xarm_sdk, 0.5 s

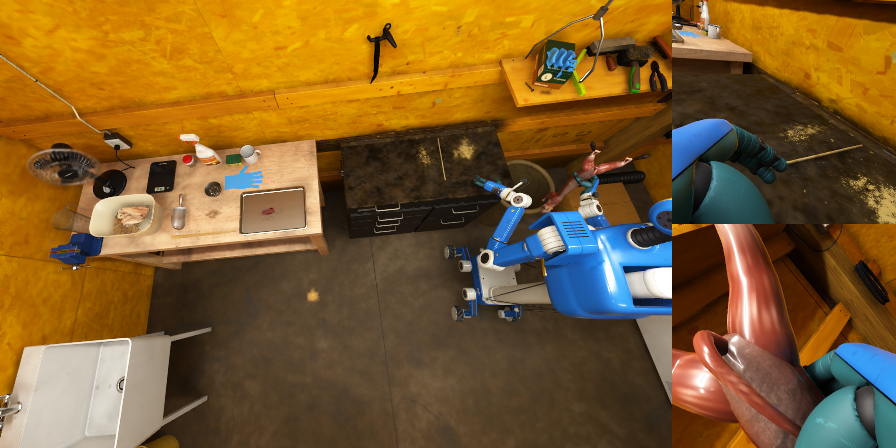R 505 -188 942, 90 43 -10, 44 -90 0, 28, tips 16 24 123, 22 68 124, 5 67 124. L 480 292 938, 78 -12 -62, -15 -99 0, 89, tips 15 5 124, 21 -98 125, 4 -98 126. Base. Camera -182 1031 2231, 30 6 -95, 1 -100 -6
right.set_servo_cartesian([504.7, -188.3, 941.5, -179.4, -84.1, 25.2])
right.set_gripper_position(251)
right.move_thumb(16.5, 24.1, 122.6)
right.move_index(21.9, 67.6, 123.7)
right.move_middle(4.5, 67.3, 124.0)
left.set_servo_cartesian([479.8, 291.8, 937.7, 180.0, -51.9, -8.8])
left.set_gripper_position(785)
left.move_thumb(15.2, 5.3, 124.4)
left.move_index(21.3, -98.4, 125.1)
left.move_middle(4.0, -98.3, 125.5)
base.move(0.0, 0.0, 0.0)

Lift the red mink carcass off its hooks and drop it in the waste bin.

right.set_servo_cartesian([503.5, -188.4, 926.4, -179.1, -83.5, 24.9])
right.set_gripper_position(119)
right.move_thumb(21.5, 55.1, 112.6)
right.move_index(20.4, 43.9, 116.0)
right.move_middle(4.6, 56.6, 119.1)
left.set_servo_cartesian([479.1, 292.3, 921.1, 180.0, -51.9, -8.8])
left.set_gripper_position(787)
left.move_thumb(15.1, 5.5, 124.1)
left.move_index(21.3, -99.0, 124.8)
left.move_middle(3.8, -98.1, 125.2)
base.move(0.0, -0.2, 0.0)
